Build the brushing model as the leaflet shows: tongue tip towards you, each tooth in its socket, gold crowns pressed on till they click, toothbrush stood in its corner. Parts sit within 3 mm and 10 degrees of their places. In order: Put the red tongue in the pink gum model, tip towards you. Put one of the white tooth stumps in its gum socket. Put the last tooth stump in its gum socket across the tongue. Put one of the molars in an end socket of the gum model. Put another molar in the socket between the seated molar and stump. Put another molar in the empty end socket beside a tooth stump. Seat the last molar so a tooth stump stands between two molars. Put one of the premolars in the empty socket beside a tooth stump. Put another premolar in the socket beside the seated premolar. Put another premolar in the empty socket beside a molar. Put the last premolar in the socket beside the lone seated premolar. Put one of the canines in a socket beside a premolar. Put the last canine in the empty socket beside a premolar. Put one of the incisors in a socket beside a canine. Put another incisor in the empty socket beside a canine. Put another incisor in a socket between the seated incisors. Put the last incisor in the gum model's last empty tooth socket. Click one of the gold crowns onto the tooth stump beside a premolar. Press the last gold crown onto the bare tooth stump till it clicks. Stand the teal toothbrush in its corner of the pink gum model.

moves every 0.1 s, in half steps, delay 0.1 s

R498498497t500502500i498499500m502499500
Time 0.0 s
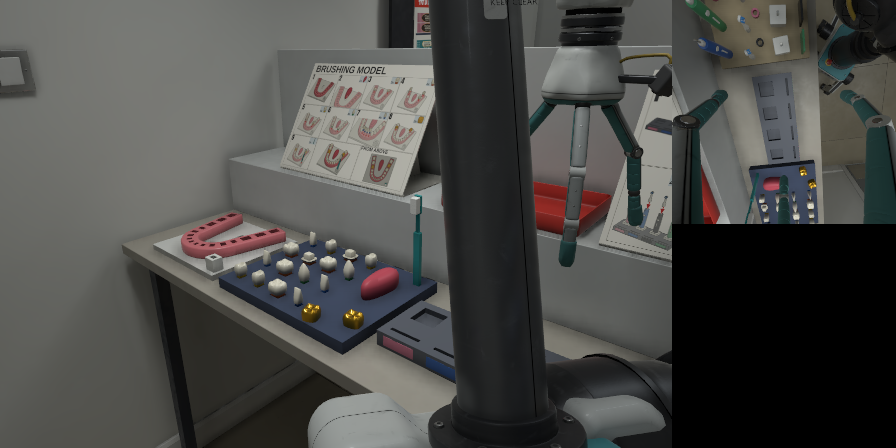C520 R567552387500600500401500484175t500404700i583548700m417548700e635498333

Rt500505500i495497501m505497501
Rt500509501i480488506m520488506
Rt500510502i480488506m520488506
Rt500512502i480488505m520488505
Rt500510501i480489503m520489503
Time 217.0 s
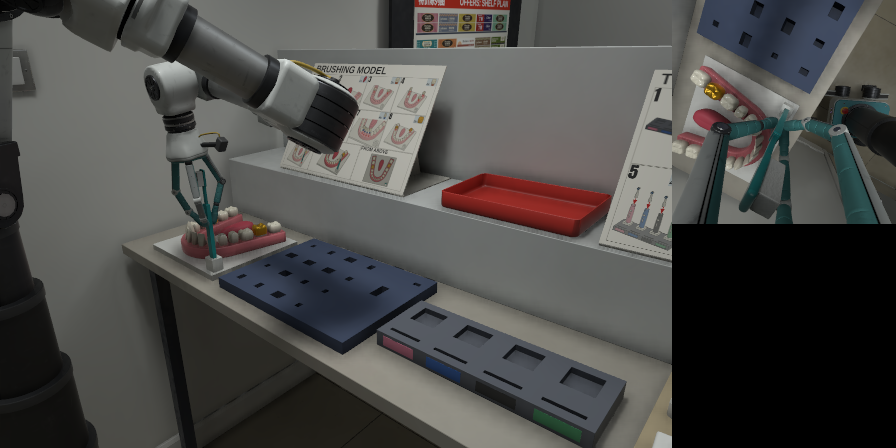C520 R427588495509599509428512431005t500484701i505502698m496503698e491524435

R497510500500500503500
R499512498
R499512498i494495497m505495497
R497512500
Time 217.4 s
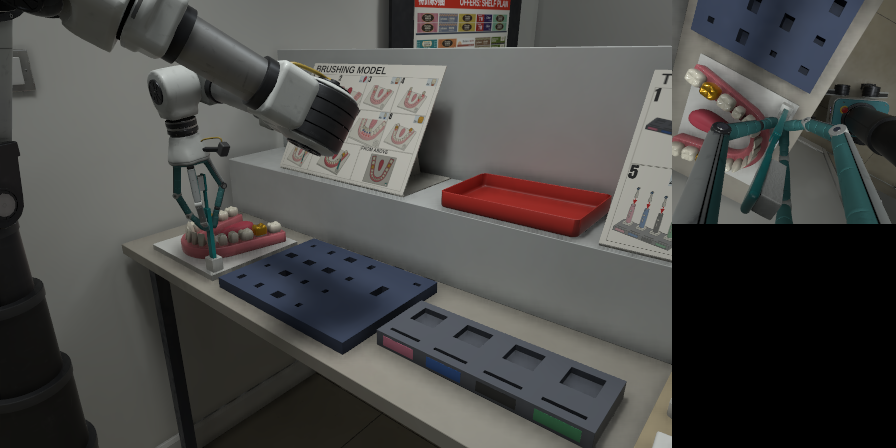C520 R427591495507599508428511431005t500484701i505502698m496503698e491525434

R497510500
R497510500
R497508500
hold
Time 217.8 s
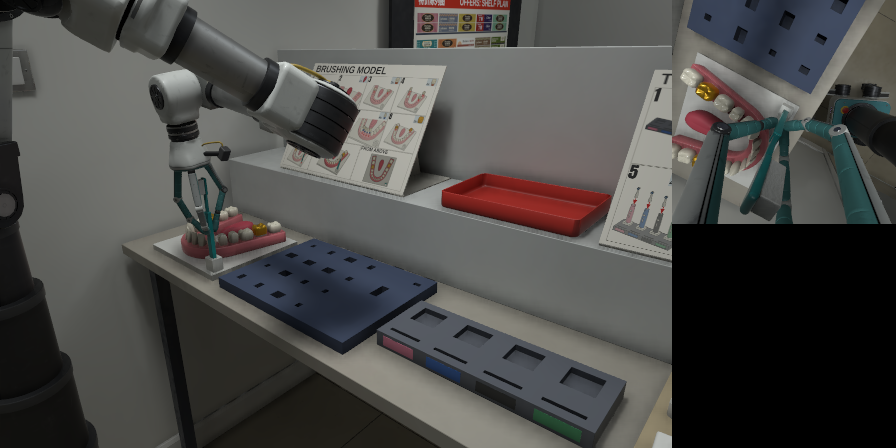C520 R427593495507599508428511431005t500484701i505503698m495503698e491526434

hold
Rt500496499i503502499m497502499
Rt500497499
Rt500497499i503502499m496502499
Rt500496499i504502499m496502499
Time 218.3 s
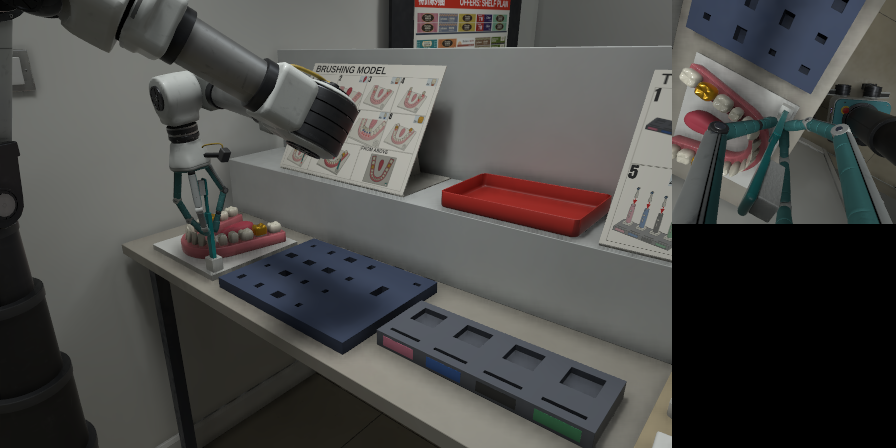C520 R427593495507599508428511431009t500482700i506504697m494504697e491526434

Rt500495500i506503501m494503501
Rt500494500i508504502m492504502
Rt500493501i508505503m491505503
Rt500494500i508505502m492505502
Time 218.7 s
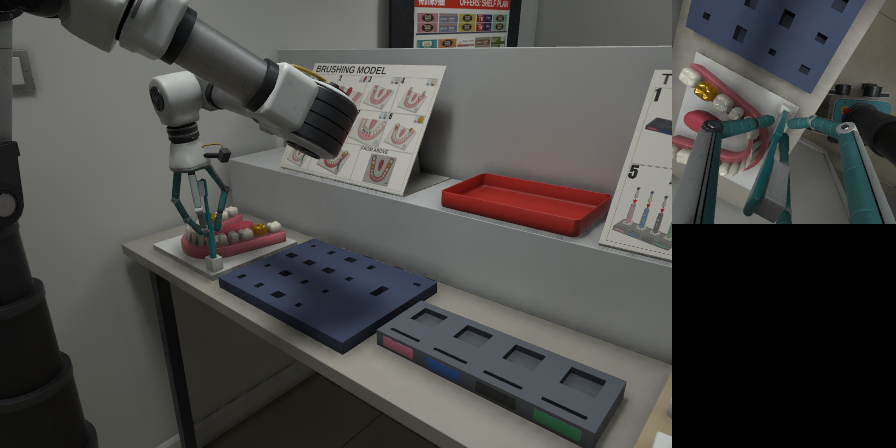C520 R427593495507599508428511431022t500477700i513507697m487507697e491526434

Rt500494500
Rt500495500i504502501
Rt500494500
hold
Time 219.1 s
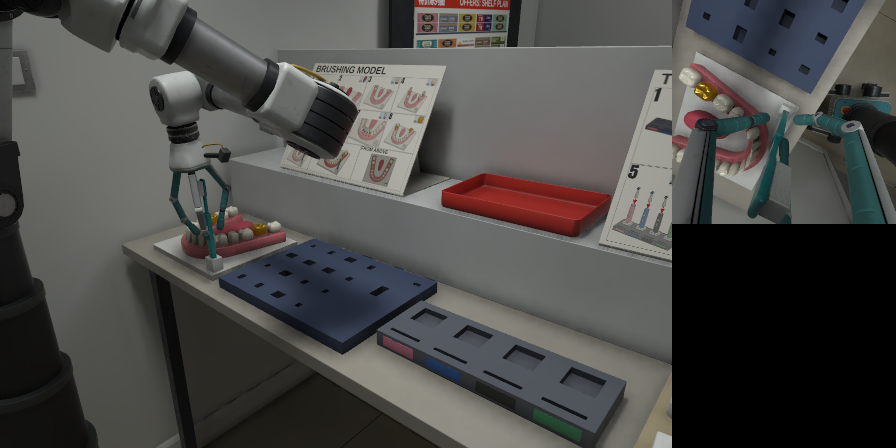C520 R427593495507599508428511431040t500469700i520512699m480512699e491526434

hold
hold
R488498501494500505500i509505500m490505501
R476498505490500507500t500495500i514508500m486508501
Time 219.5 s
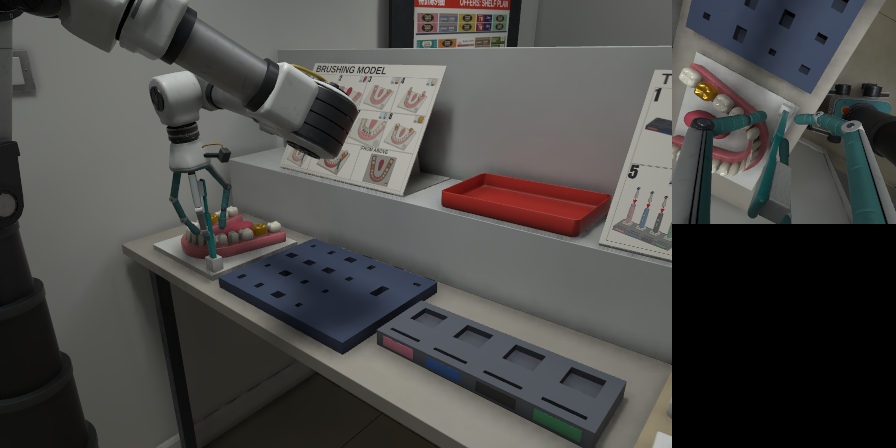C520 R427593495507599508428511431043t500465700i521512700m479512699e491526434

R455496510491500509500t500489500i517510500m482510500
R435494515t500485500i516509500m484509500
R411486520
R395476522498498501500e440516578
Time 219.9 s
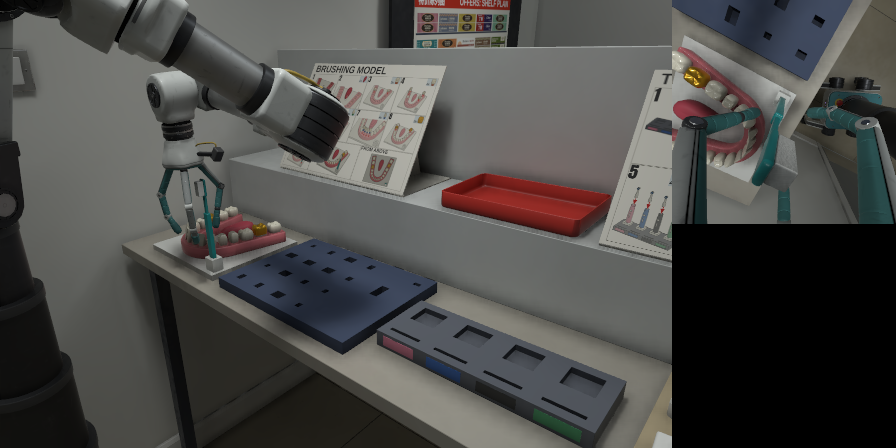C520 R420593497503600504428505431083t500452700i541523700m459524700e487528438

R396446514e453482591
R407414501498496501500e471442600
R427396488498496501500e493410596
R446394480497496502500e507392584
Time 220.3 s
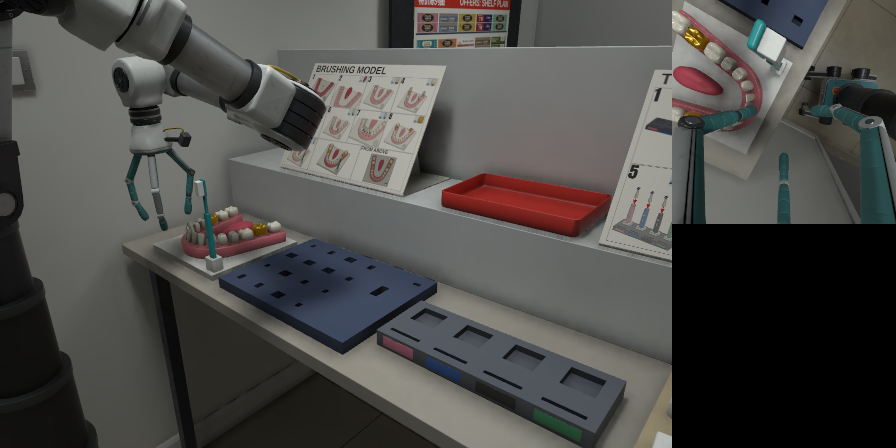C520 R403583499502600503429504430089t500449700i544525700m456525700e479527453

R463404480e512390568
R471416481495496504500e508410549
R478434484e504438532
R483450487494496502500e505454521
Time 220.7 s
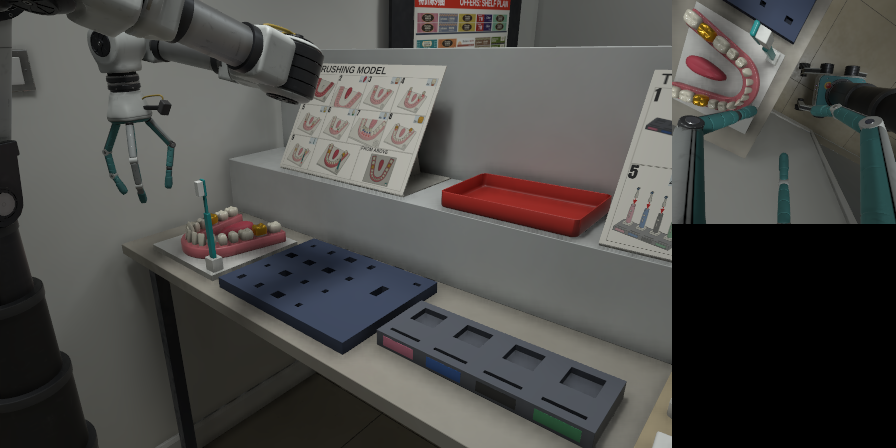C520 R397568496501600502430502428089t500449700i544525700m456525700e479510466

R489470491e504470512
hold
hold
hold
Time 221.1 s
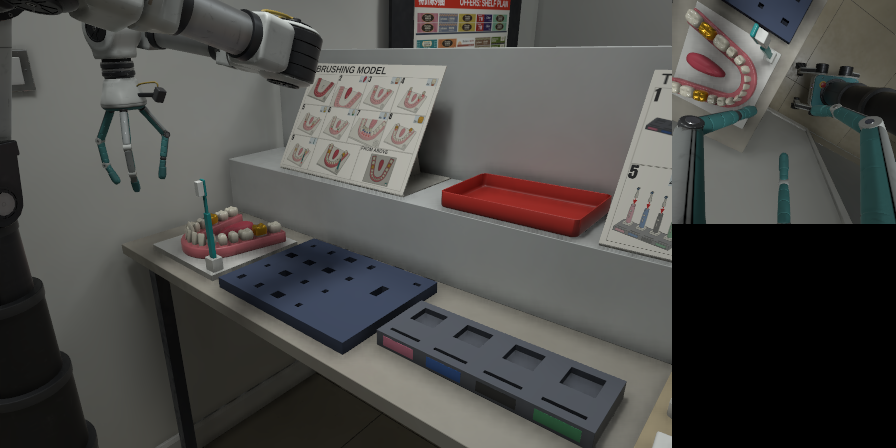C520 R395563495500600500431500427089t500449700i544525700m456525700e479504469

hold
hold
hold
hold
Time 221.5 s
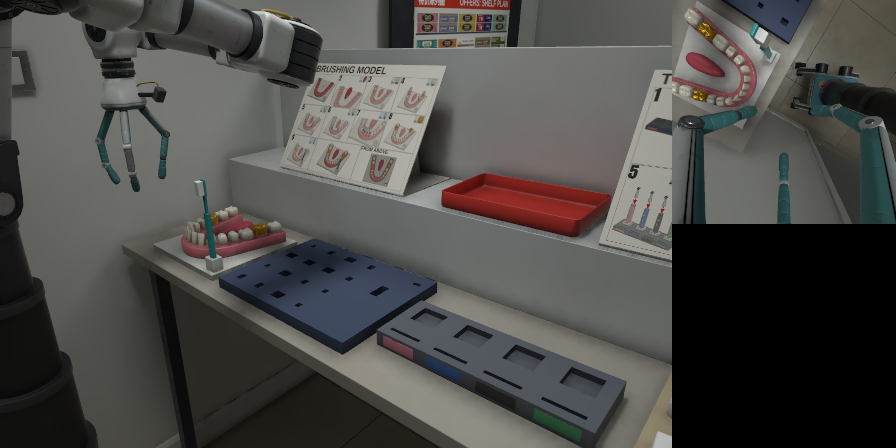C520 R395563495500600500431500427089t500449700i544525700m456525700e479503469

hold
hold
hold
hold
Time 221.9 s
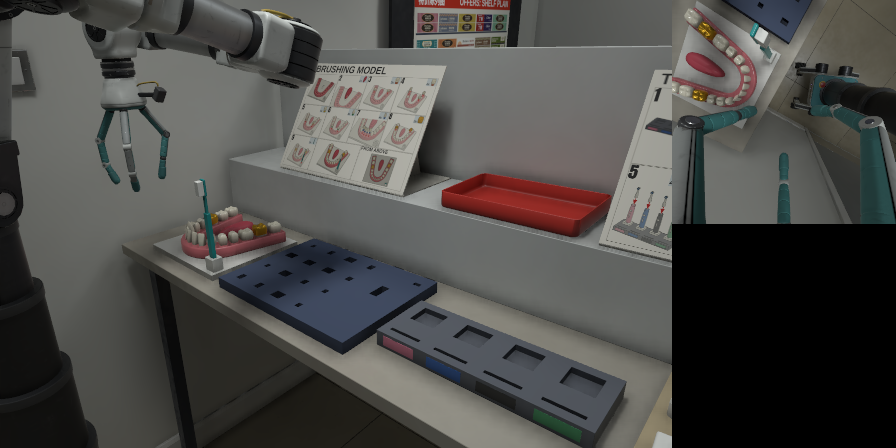C520 R395563495500600500431500427089t500449700i544525700m456525700e479503469

done
